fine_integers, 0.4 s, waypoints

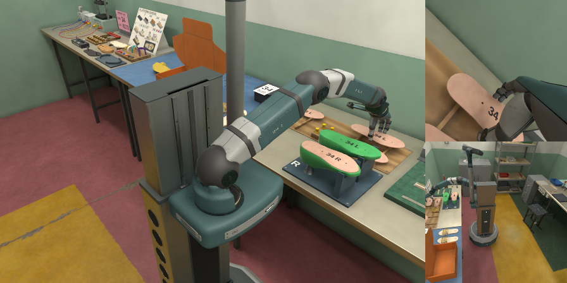R 143 760 49, 6 2 -100, 5 100 2, 68, tips 15 6 124, 24 87 125, 7 91 125. Base. Camera 558 -409 748, -65 52 -55, 64 77 -4
14261,75995,4948,742,30805,350,6834,1534,584,12377,2359,8710,12507,658,9126,12506,0,0,0

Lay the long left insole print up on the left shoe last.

13847,63290,14500,434,30580,244,5383,1550,1275,12379,2322,8377,12511,659,8842,12500,-25,0,1
